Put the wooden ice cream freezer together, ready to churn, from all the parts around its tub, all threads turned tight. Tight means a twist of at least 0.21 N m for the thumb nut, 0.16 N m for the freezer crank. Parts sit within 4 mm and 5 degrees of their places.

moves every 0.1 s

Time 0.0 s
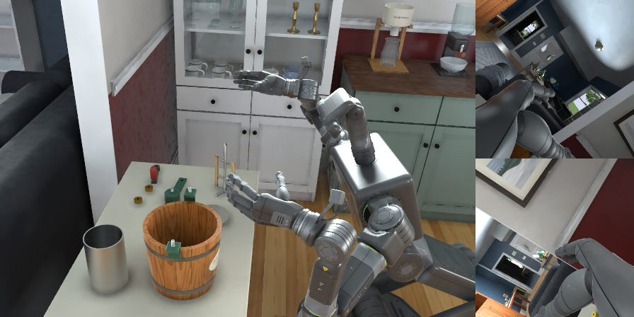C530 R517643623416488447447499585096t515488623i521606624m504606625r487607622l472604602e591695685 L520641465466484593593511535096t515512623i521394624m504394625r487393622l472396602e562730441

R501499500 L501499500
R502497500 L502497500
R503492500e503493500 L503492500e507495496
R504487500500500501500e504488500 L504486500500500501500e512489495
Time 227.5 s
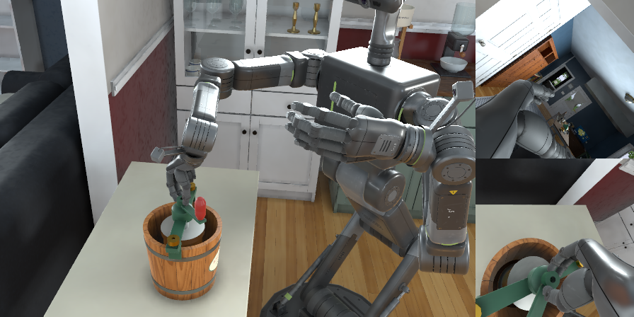C530 R475676493511598486443518580021t516529624i523565625m506565625r489543556l478542551e494617557 L539575415426484566565511575096t515512623i521394624m504394625r487393622l472396602e614656428

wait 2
Rt500507498i500497499m500497499
Rt500501500i500500501m500499500
Rt500499500i500501500m500501500
Rt500499500i500501500m500502500
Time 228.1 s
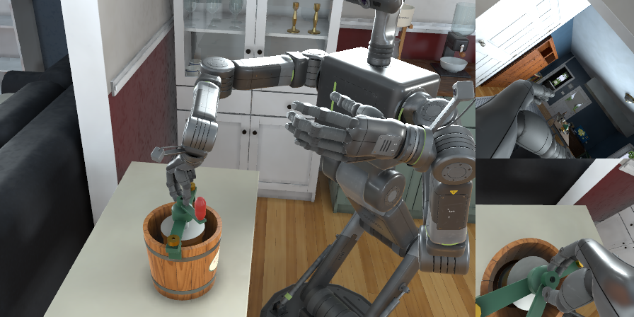C530 R475676493511598486443518580025t516527624i524567625m506567625r489543556l478542551e494617557 L539575416426484566565511575096t515512623i521394624m504394625r487393622l472396602e614656428

R500499501t500498500i500502500m500502500
Rt500498500i500503500m500503500
Rt500496500i500504500m500503500
Rm500504500r500498503l500500502
Ri500502500r500498506l501498505
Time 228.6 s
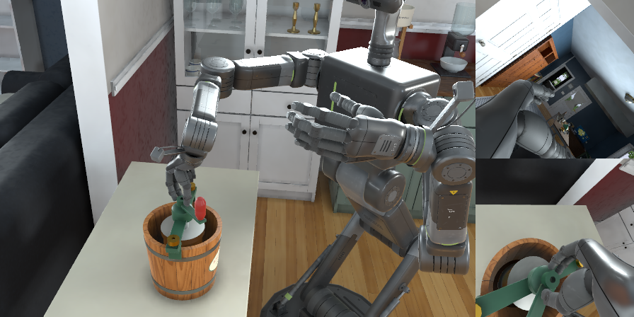C530 R475676493511598486443518580033t515523624i524571625m506571625r490541558l478542552e494617557 L539575416426484566565511575096t515512623i521394624m504394625r487393622l472396602e614656428

Rt500498500r500499505l501497506
Ri500501500l500499503
Rr500500502l500500502
Rl500500502
Rr500500502
Rr500500502
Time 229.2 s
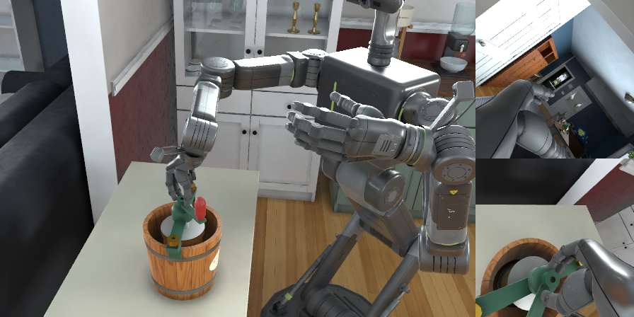C530 R475676493511598486443518580035t515521624i524572625m506572625r490541563l478540558e494617557 L539575416426484566565511575096t515512623i521394624m504394625r487393622l472396602e614656428

R501498502t500497500i500504500m500503500r500500502l501500501
R501494502500500501500t500491500i500509500m500509500r500500502
R503488501502500502500t500488500i500512500m500512500
R512483501504500504500i500509500l500499501e505482491
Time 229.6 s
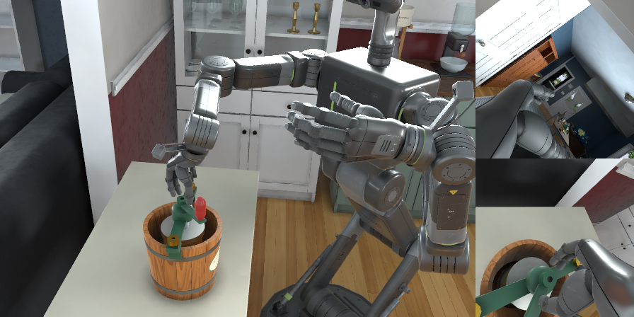C530 R476673493509599488443515581055t515512624i524582625m506582625r490541566l479540559e494616557 L539575416426484566565511575096t515512623i521394624m504394625r487393622l472396602e614656428

R522481501507500505500e509473488 Le500500501
R533483501508500506500e512470485
R541488500508500505500m500501500e516471479
R543493495506500504500e518476479
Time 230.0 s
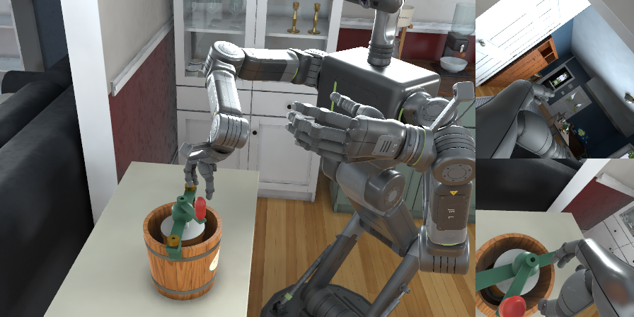C530 R489667493501600498442503581061t515509624i524585625m506585625r490541566l478539560e499605551 L539575415426484566565511575096t515512623i521394624m504394625r487393622l472396602e614657428

R541494489503500502500
R534498487
R525498485501499500500e511509481
R512500474502493501500e514520476
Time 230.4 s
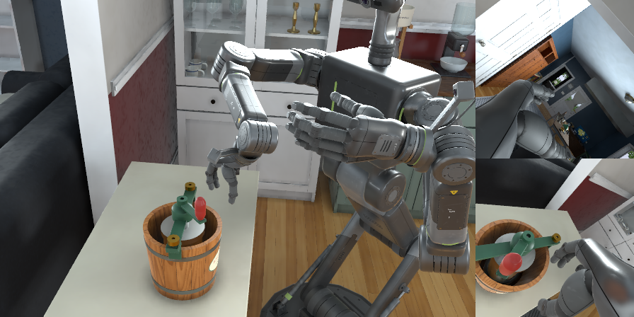C530 R502667487499600500440499580061t515509624i524585625m506585625r490541566l478539560e505603543 L539575416426484566565511575096t515512623i521394624m504394625r487393622l472396602e614656428

R501500461503486502500e522523467
R489501458503482503500e524520467
R478500461503481504500e524518473
R467501472503481504500e515517484
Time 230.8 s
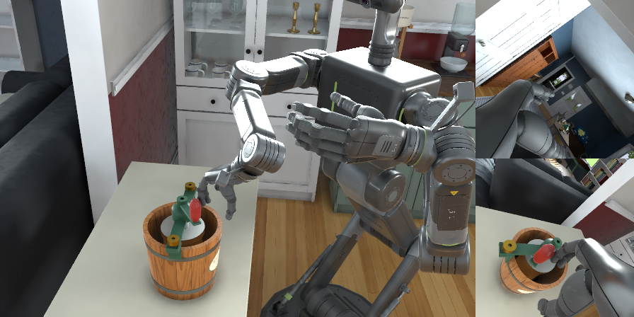C530 R497667471495600505423493564061t515509624i524585625m506585625r490541566l478539560e514611532 L539575415426484566565511575096t515512623i521394624m504394625r487393622l472396602e614656428

R458501482502481504500e505516494
R452501496502481505500e492510506
R450500508501483505500e480508519
R451499520500488503500e474507525
